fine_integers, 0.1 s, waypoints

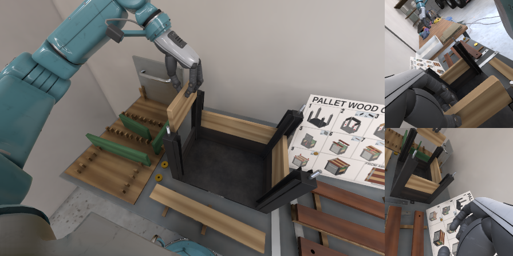R 399 -499 339, 0 0 -100, 64 76 0, 19, tips 17 23 106, 17 71 107, 6 44 74. L 480 164 332, -1 -1 -100, -6 100 -1, 9, tips 14 -35 125, 24 -58 126, 6 -59 125. Base. Head 20 49. Camera 172 27 558, 62 23 -75, 35 -94 0
39875,-49943,33892,10770,29501,32,1933,1650,2282,10625,1680,7070,10746,614,4361,7395,47983,16392,33198,911,-31285,103,861,1444,-3459,12451,2412,-5751,12587,649,-5891,12499,0,0,0,3531,8502

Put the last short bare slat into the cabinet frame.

39845,-49930,33964,10769,29501,32,1885,1604,2285,10721,1677,7092,10789,616,4358,7309,47986,16385,30163,743,-31341,83,0,1798,-5461,11746,2229,-4693,12180,540,-5109,12141,22,79,-4,3347,8541
